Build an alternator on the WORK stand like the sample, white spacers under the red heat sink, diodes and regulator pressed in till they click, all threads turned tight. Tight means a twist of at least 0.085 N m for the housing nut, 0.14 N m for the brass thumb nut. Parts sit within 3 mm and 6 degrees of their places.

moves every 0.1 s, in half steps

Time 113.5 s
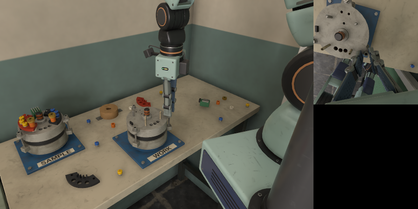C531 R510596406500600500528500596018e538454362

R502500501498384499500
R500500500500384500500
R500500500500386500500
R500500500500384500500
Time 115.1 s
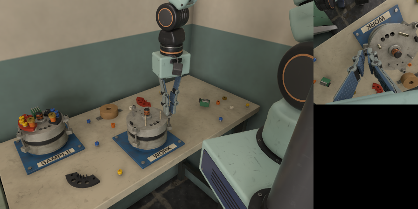C531 R510596406500600499408499461010e552454373

R500500500500538500500
R500502500500574500500
R500502500500600500500
R500502500500612500500
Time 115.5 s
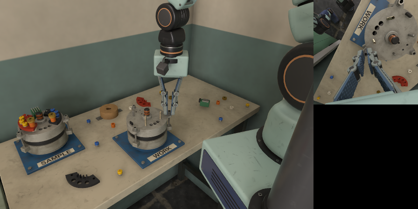C531 R510596406500600499402500517010e549454371

R500502500500614500500
R500502500500616500500
R500502500500616500500
R501502498500616500500
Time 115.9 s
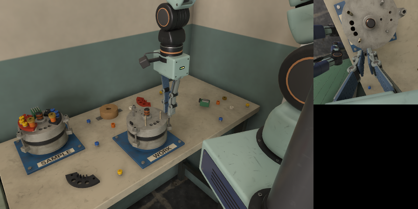C531 R510596406500600499449500586010e544454368

R501502498500616500500e470500479
R501502498498616499500
R501502498498616499500
R501500498500616500500
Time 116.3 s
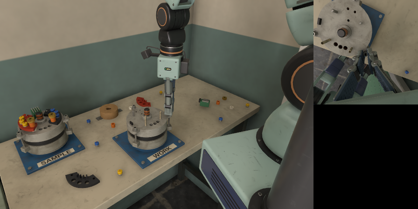C531 R510596406500600500533500594010e539454364

R501500498498614499500
R501500498498616499500
R501500498500616500500
R501500498500616500500e470506477
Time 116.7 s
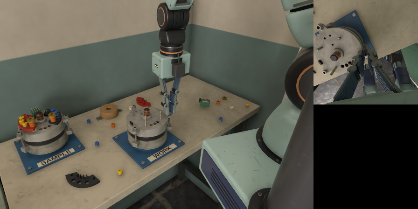C531 R510596406500600500593500536010e534454360

R499500497498616499500
R499500497498616499500
R499500497500616500500
R499500497500616500500
